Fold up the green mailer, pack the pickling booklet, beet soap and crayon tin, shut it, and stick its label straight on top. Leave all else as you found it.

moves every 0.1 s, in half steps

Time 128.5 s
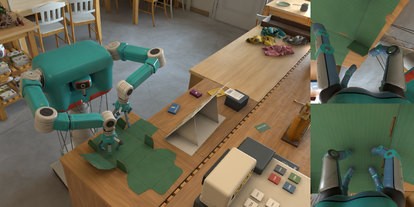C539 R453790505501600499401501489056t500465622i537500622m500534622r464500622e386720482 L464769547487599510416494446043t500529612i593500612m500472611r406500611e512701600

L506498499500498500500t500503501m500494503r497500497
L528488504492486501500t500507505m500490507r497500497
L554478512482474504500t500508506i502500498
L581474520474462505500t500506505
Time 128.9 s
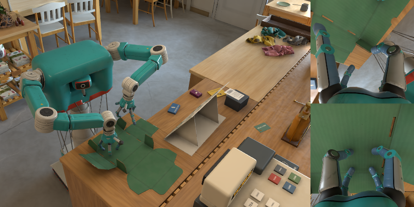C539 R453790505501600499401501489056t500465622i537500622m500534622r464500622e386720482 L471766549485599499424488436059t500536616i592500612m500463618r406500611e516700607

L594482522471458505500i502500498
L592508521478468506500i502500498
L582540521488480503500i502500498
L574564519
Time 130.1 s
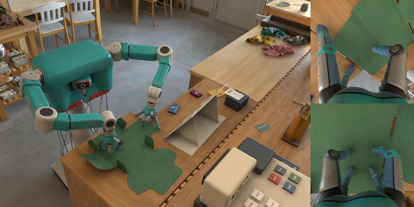C539 R453790505501600499401501489056t500465622i537500622m500534622r464500622e386720482 L502792557485597482439477424061t500537618i590500614m500463617r406500611e526713632

L496498495492500507500
L493494489486500512500m500498502
L491492488482500514500
L491490488481500515500
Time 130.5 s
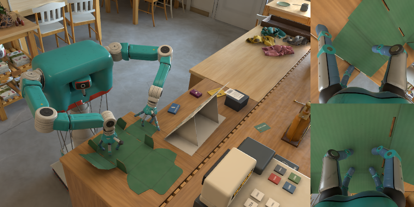C539 R453790505501600499401501489056t500465622i537500622m500534622r464500622e386720482 L501790555478594473442465427062t500537618i590500614m500462618r406500611e527715636

L495490494481500518500
L497490498477500520500
L500490500476500522500r497500497
L500490503473502522500m500504501
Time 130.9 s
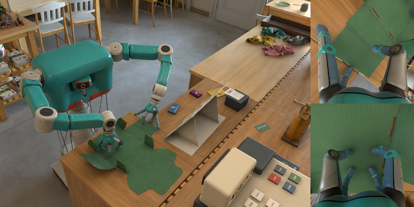C539 R453790505501600499401501489056t500465622i537500622m500534622r464500622e386720482 L501788555467585459448447433066t500537618i590500614m500458619r406500610e527718644

L500492503473500522500
L500494503476500522500m500506500
L498496499483500515500m500507500
Lm500507500
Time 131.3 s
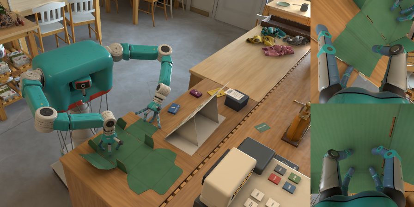C539 R453790505501600499401501489056t500465622i537500622m500534622r464500622e386720482 L502787556459574448454433441065t500537618i590500614m500459618r406500610e527722652

Lm500507500
Lm500508500
Lm500509500
L493496492495502506500
L493494492491502508500m500510499
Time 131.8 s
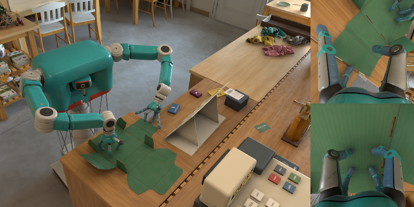C539 R453790505501600499401501489056t500465622i537500622m500534622r464500622e386720482 L502786557457573447455432442065t500537618i590500614m500458619r406500610e527723653

L492492491488500509500
L492490491487500510500m500512498
L492484491485500513500m500513498
L492476491482500517500m500515498
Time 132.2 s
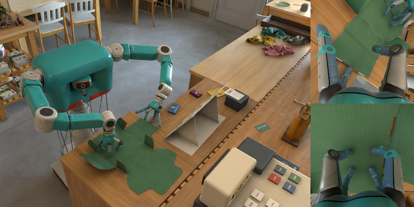C539 R453790505501600499401501489056t500465622i537500622m500534622r464500622e386720482 L502784557454566441460425448068t500537618i590500614m500456619r406500610e526725656

L487468487481502515500m500517498
L483464482485502513500m500519498
L477464474m500520497
L472466471498502503500m500521497
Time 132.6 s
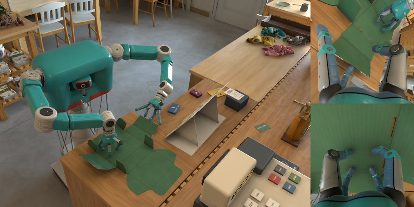C539 R453790505501600499401501489056t500465622i538500623m500535622r465500622e386720482 L501777555450560437463420453058t500537618i590500614m500466615r406500610e525726659

L469472466505502496500
L472478471509500495500m500507501
L482486481506500495500m500499503
Lm500495504
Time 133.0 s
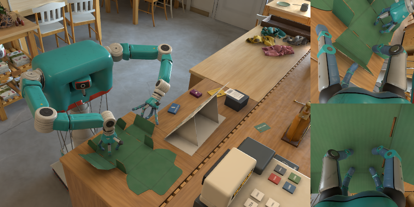C539 R453790505501600499401501488056t500465622i537500623m500535622r465500622e386720482 L497774550453565440459424449048t500537618i590500614m500477615r406500610e527721653

Lm500492504
Lm500489505
Lm500487505
Lm500485505r497500497
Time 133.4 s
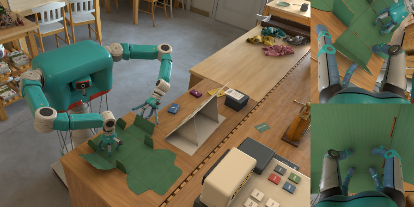C539 R453790505501600499401501488056t500465622i538500623m500535622r465500622e386720482 L498773551453565440459424449051t500537618i590500614m500473616r406500610e527721653

Lm500483504
Lm500482504
Lm500482504
Lm500482504
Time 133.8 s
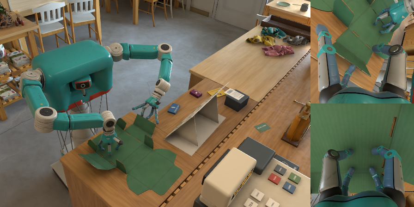C539 R453790505501600499401501488056t500465622i538500623m500535622r465500622e386720482 L498773551453565440459424449057t500537618i590500614m500467617r406500610e527721653

Lm500483504
Lm500483504
Lm500483504
hold
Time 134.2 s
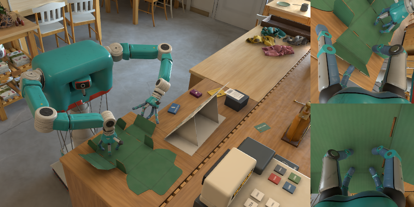C539 R453790505501600499401501488056t500465622i538500623m500535622r465500622e386720482 L498773551454566441459425449062t500537618i590500614m500462617r406500610e527720653

hold
hold
hold
Lm500488505
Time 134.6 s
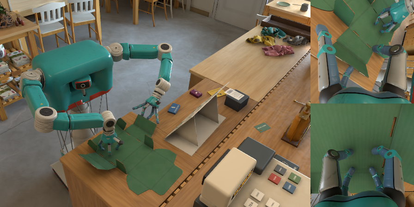C539 R453790505501600499401501488056t500465622i538500623m500535622r465500622e386720482 L498772551454566441459425448066t500537618i590500614m500458617r406500610e527720653

Lm500490505
Lm500491505
Lm500493505
Lm500493505
L495510496500502503500t500503503m500491507
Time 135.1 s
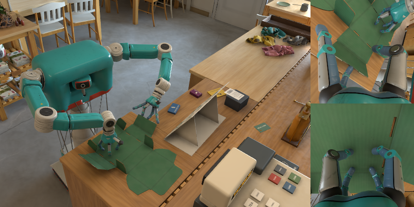C539 R453790505501600499401501488056t500465622i538500623m500535622r465500622e386720482 L498772552454567441459425448066t500537618i590500614m500458618r406500610e527720653

L507512508503502500500e500496500
L515516514505502496500i504500497
L519520517505502496500t500501501m500501503
L521524522506500495500m500508499
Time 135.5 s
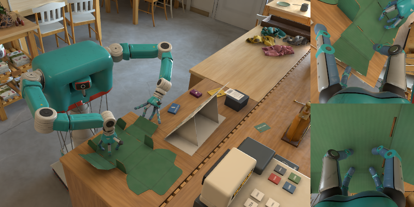C539 R453790505501600499401501488056t500465622i538500622m500535622r465500622e386720482 L501776555455571445456429445079t500540621i592500612m500448625r406500610e527718654

L517532521506500495500i503500497m500510497
L510536510505500496500i503500497m500509496
L503540502504500498500i503500497
L491530488i502500498
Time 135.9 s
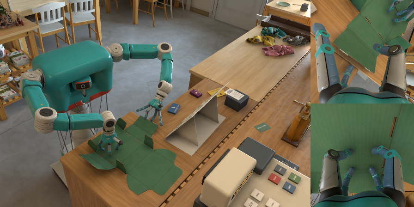C539 R453790505501600499401501488056t500465622i538500623m500535622r465500622e386720482 L504783558457574448454433442069t500541621i593500612m500459622r406500610e526720654

L478512473497500500500
L474488468495500504500
L479468471494500505500i502500498
L483450477i504500496
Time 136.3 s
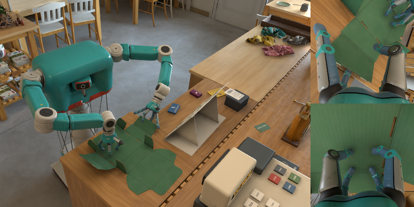C539 R453790505501600499401501488056t500465622i538500623m500535622r465500622e386720482 L499782552456572446455430444068t500541621i592500612m500459621r405500610e527722650

L483440479499500502500
L481438475m500501500
L479442471
L473446466
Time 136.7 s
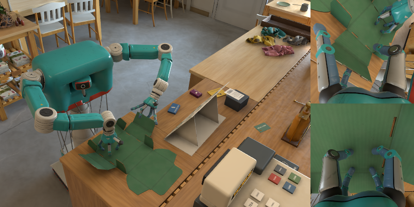C539 R453790505501600499401501488056t500465622i538500623m500535622r465500622e386720482 L495770547456571445456430444070t500541621i592500612m500457621r405500610e527717647

L469450461501500498500m500503500
L466458456504500498500e498468450
L464466452504500498500m500504499e494472442
L461472449505500496500
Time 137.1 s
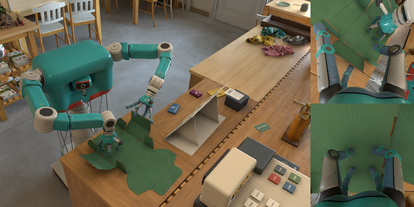C539 R453790505501600499401501488056t500465622i538500623m500535622r465500622e386720482 L488761538456573447455431443070t500541621i592500612m500458621r405500610e527711636

L461482449506500495500m500504499
L458488447508500493500
L458496447509498492500
L468484460514498488500
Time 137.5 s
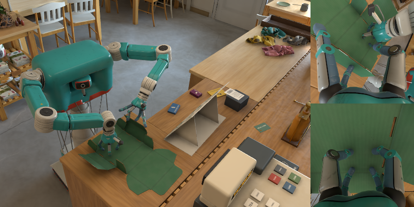C539 R453790505501600499401501488056t500465622i538500623m500535622r465500622e386720482 L479758527460578451452437439067t500541621i592500612m500460621r405500610e523707621

L485458481519500485500
L496442495523500480500m500501501
L500442497524500478500
L501460498519500485500m500499501
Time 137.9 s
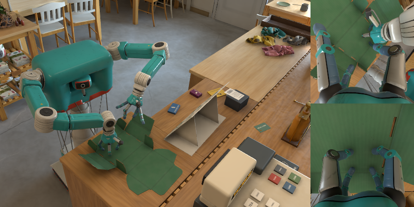C539 R453790505501600499401501488056t500465622i538500623m500535622r465500622e386720482 L477749525472589465444455430067t500541621i592500612m500461621r405500610e518696612

L501482498m500499500
hold
Lm500499500
Li503500497
Lt500502501i502500499m500497501r499500500
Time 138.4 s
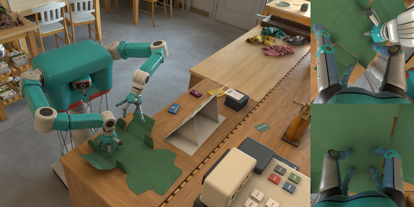C539 R453790505501600499401501488056t500465622i538500622m500535622r465500622e386720482 L477747525474591469443459428068t500541621i592500612m500460621r405500610e516694610

Lt500510503i496500503m500489503r505500504
Lt500519504i488500508m500478504r514500510
Lt500525502i482500510m500473501r520500512
Lt500522499i484500508m500477498r518500510
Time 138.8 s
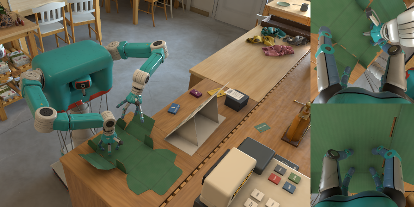C539 R453790505501600499401501488056t500465622i538500623m500535622r465500622e386720482 L477747525474591469443459429105t500559625i583500618m500441625r416500617e516694610

Lm500487498
Lt500507498
hold
Lt500500499i498500501m500501500r502500501
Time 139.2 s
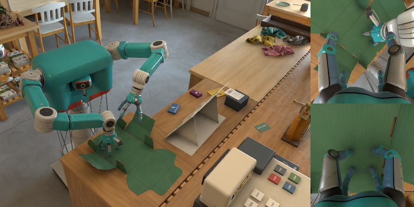C539 R453790505501600499401501488056t500465622i538500623m500535622r465500622e386720482 L477747525474591469443459429126t500573623i573500623m500427623r427500623e516694610

L506502499506490499500t500488501i489500501m500509500r510500501
L512506497513474500500t500487500i487500500m500512499r513500500
L518508496516464499500t500488500i488500500m500511500
L521510496518460499500t500493499i490500499m500510499r510500499
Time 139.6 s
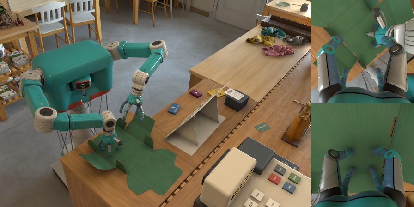C539 R453790505501600499401501488056t500465622i538500622m500535622r465500622e386720482 L480748525479594472455465418108t500560623i561500623m500439623r439500624e515692608

L519510495518460499500t500495500i489500500m500512500r511500500
L518510493518460499500t500496500i488500500m500512500r512500500e482484481
L521510496518460499500t500495500i488500500m500512500r512500500
L520510497518460499500t500494500i488500500m500512500r512500500
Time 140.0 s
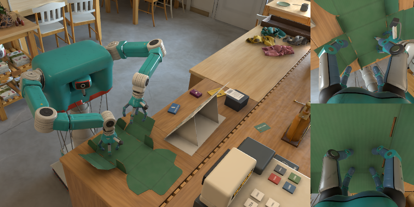C539 R453790505501600499401501488056t500465622i538500623m500535622r465500622e386720482 L484750524487597480482478404089t500554623i548500623m500451623r451500623e511689604

L518510496517460501500t500492500i488500500m500512500r512500500
L519510495517460501500t500491500i488500500m500512500r512500500
L521512496518460499500t500491500i488500500m500512500r512500500
L519512495518462499500t500491500i495500500m500505500r505500500
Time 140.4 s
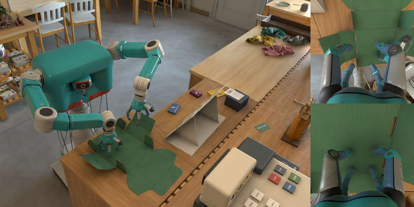C539 R453790505501600499401501488056t500465622i538500623m500535622r465500622e386720482 L488753524491599490512491401066t500544623i535500623m500465623r464500623e508689600

R498512499t500497501i500500501m500503501 L519510495518460499500t500488500i495500500m500505500r505500500
R498492493t500495501i502500501m500505501r496500502 L519510495518460499500t500488500m500503500r503500500
R506482499502500501500t500493501i505500501m500507501r493500501 L518510496517460501500t500496499i491500498m500509498r509500498
R516476515m500506500 L515510497517460501500t500488496i479500492m500521492r522500492
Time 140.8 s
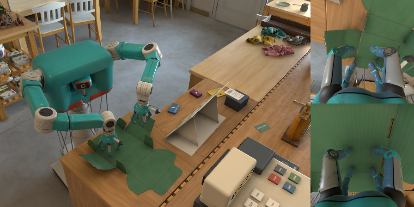C539 R453789504500600500401500488064t500461623i539500623m500538623r462500623e386719482 L493756523492600501540504409048t500532623i530500623m500470623r470500623e505691594

R526480535 L514510498516460499500t500496499i495500499m500505499r505500499
R533488546r498500500 L514512495511460499500t500489498i490500497m500510497r510500497
R533496546 L511512493508458499500t500503502i512500504m500488504r489500504
R529502540 L509512492508458499500i510500503m500490503r490500503
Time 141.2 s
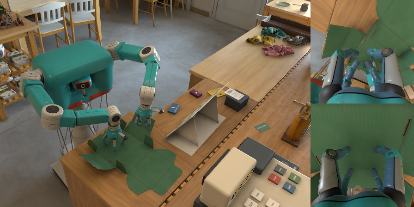C539 R460787513500600500401500488071t500458623i542500624m500542623r458500623e393719487 L496758522491599508566512426030t500524621i519500620m500481620r481500620e502694590

R521510529 L508514493507458498500
R509518515 L508514493507458498500
R501524506 L509512492507456498500
R499526502 L509512492507456498500
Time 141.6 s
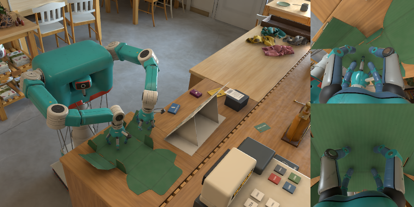C539 R462790517500600500401500488071t500458623i542500623m500542623r458500623e397721490 L498762520489599511586515451045t500530623i529500623m500471623r471500623e500697586

R499524502 L508512493507458498500
L509514492508458499500
Rt500499500 L513516490508456499500
Rm500500501r499500501 L513516490508458499500
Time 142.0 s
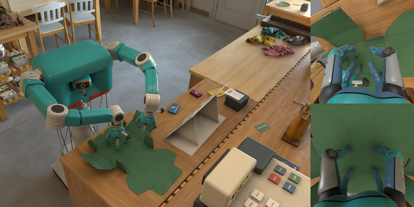C539 R462790517501600500401501489071t500458623i542500623m500542622r458500622e397721490 L499765519487598513597515482045t500530623i529500623m500471623r471500623e497701583

Ri501500501 L510514490507458498500
L510514490507458498500
Rr499500502 L508510493506468499500
Rt500498500m500501501 L505504496
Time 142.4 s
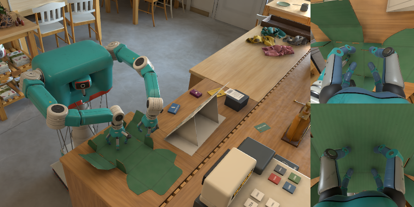C539 R462790517500600500401500488071t500458623i542500623m500542623r458500622e397721490 L501768517484598513598514511045t500530623i529500623m500471623r471500623e494705580

hold
hold
Rm500501501 L502510501t500495500i495500500m500505500r505500500
Rr498500502 L502522501
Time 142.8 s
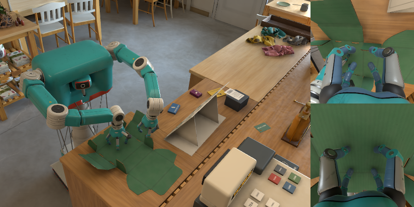C539 R462790517500600500401500488072t500457623i542500623m500542623r458500623e397721490 L501769517484598513598514512044t500529623i529500623m500471623r471500623e494706580

L502528501i495500500m500505500r505500500
Rt500501500m500501501 L500526500t500495500i495500500m500505500r505500500
L500526500t500495500i495500500m500505500r505500500
L503526500i495500500m500505500r505500500
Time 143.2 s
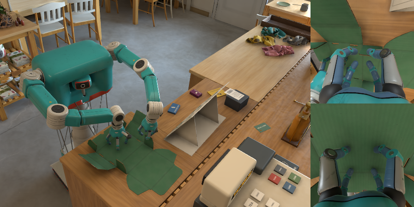C539 R462790517500600500401500488072t500457623i542500623m500542623r458500623e397721490 L501775517484598513598514512032t500522623i523500623m500477623r477500623e495709580

Ri502500501 L503526500t500495500i495500500m500505500r505500500
L502526501t500495500i495500500m500505500r505500500
Rr497500502 L502526501t500495500i495500500m500505500r505500500
L502524501t500495500i495500500m500505500r506500500
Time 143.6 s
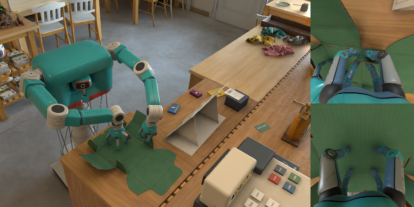C539 R462790517500600500401500488072t500457623i542500623m500542623r458500623e397721490 L501780518484598513598514512020t500517623i517500623m500483623r483500623e495712580

Ri502500502m500502501 L501516498497500500500t500495500i495500500m500505500r506500500
Lt500495500i495500500m500505500r506500500
L502498501500500500500t500495500i494500500m500506500r506500500
L500498500t500495500i494500500m500506500r506500500
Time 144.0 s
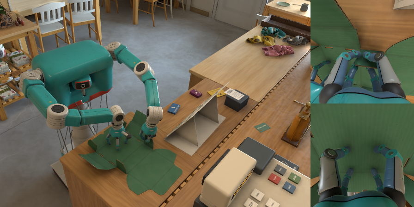C539 R462790517500600500401500488072t500457623i542500623m500542624r458500623e397721490 L501783518484598512598515512009t500511623i512500624m500488624r489500624e495713580

Ri502500501 Lt500495500i494500500m500506500r506500500
Rr496500501 Lt500499500i498500499m500503499r503500499
Rm500502500 Lt500494496i491500494m500509494r510500494
L500500500t500489493i484500490m500516490r517500489
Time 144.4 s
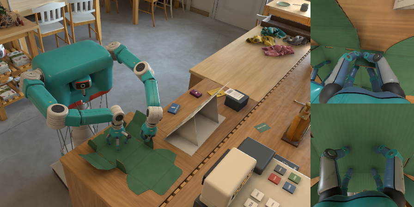C539 R462790517500600500401500488072t500457623i542500623m500542623r458500623e397721490 L501782518484598513598514512004t500509623i509500623m500491623r491500624e495713580

L493498502496500495500t500486490i479500486m500520486r521500485
Re502514501 L484494508492500491500t500487492i481500488m500519488r520500487e520454520
Ri503500501r495500502 L479492514490500490500m500518488
L477494517491500488500
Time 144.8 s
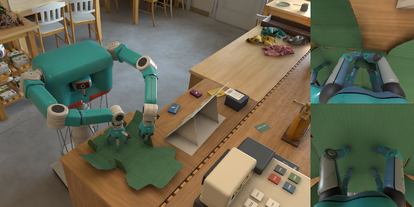C539 R462790517500600500401500488072t500457623i542500623m500543623r458500623e397721490 L499782519491599507599508511002t500508622i508500623m500492623r492500623e498705583

L477498517491500488500
R497524500m500502500 L474502518490500490500
L473506519492500491500
L473510519492500491500
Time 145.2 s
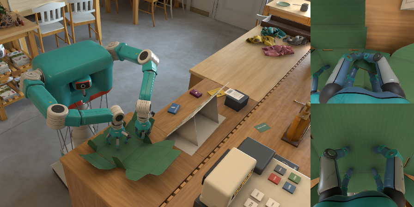C539 R462790517500600501401500488073t500457623i542500623m500543623r457500623e397721490 L495783522501600499599499512002t500508622i508500623m500492623r493500623e500697587

Ri504500501 L474514518492500491500
Ri505500501 L474518518493502492500
L475524516496502492500
Rr497500501 L478528516496502492500
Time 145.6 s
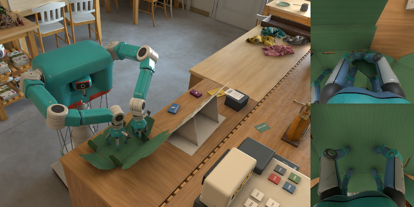C539 R462790517500600501401500488073t500457623i542500623m500543623r457500623e397721490 L491785525509599493599492512002t500507622i507500622m500492623r493500622e499692588

L482532514493500492500
Rm500501500 L484534511493500492500r518500489
Ri506500501 L488536509495502494500
Ri506500502r497500502 L491538508496502495500
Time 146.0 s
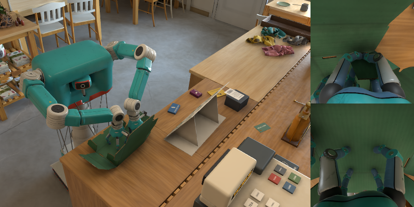C539 R462790517500600500401500488073t500457623i542500623m500543623r457500623e397721490 L489789527516598487598486512002t500507622i507500622m500492623r493500622e496689586

Rm500500501 L495530504
hold
hold
L501512498502502501500
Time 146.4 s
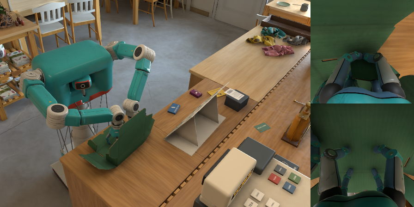C539 R462790517500600500401500488073t500457623i542500623m500543623r457500623e397721490 L488791527517598486598485513002t500507622i507500622m500492623r493500622e495689585

Ri506500501
hold
R498520499t500504500i499500501m500496500r503500501
R498494499t500505500i496500500m500495500r505500500 Lm500519488r517500490
R497464500t500505500i495500500 L501514498
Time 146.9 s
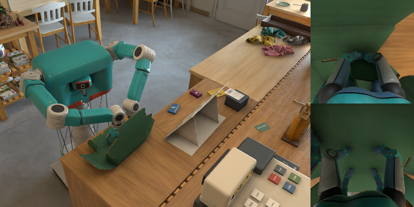C539 R462790517500600500401500488068t500460623i542500624m500541623r459500624e397721490 L488791527517598486598485512002t500507622i507500622m500492623r493500622e495689585

R492436507497500498500t500505500m500495500r506500500 L501514498
R481428521495500494500t500501500i499500500m500499500r501500500 L500514500502500501500
R460446548491500488500t500505499i493500498m500492498r508500498
R442468569485498483500t500502500i497500500m500497500r502500500
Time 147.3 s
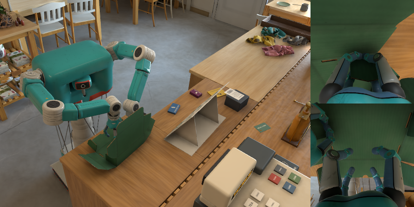C539 R458777522505600497401504488060t500464623i537500623m500537623r464500623e394712487 L488791527517598486598485513002t500507622i507500622m500492623r493500622e495689585

R433482580485498481500t500505500i493500499m500493499r507500499
R438494573486498482500t500499501i500500501m500501501r500500501
R455518551490500487500t500499500m500501500r499500500
R475540529495500494500t500498500
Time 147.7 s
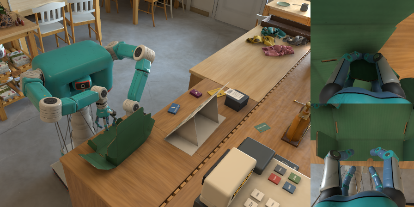C539 R445777536518597486402516486054t500466623i534500623m500534623r467500623e393709487 L488791527517597486598485513002t500507622i507500622m500492623r493500622e495689585

R491556511i501500500m500501500
R500560503
R512542491500500500500
R521518483
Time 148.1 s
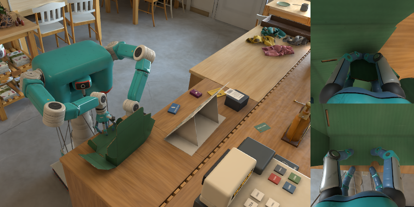C539 R445788537519597486402517486056t500465623i534500623m500535623r466500623e395716488 L488791527517598486598485513002t500507622i507500622m500492623r493500622e495689585

R523496480502498497500
R522480482505498496500
R519470482508498493500
R518466483509498492500r501500500
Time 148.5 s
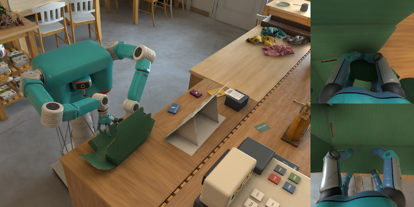C539 R450785534522597489403520485056t500465623i535500623m500535623r463500623e392715486 L488791527517597486598485513002t500507622i507500622m500492623r493500622e495689585

R519466482513496490500e472486484
R523470480517496488500r503500500 Lm500519487r516500491
R527476475519496485500r504500500
R529482472519496485500
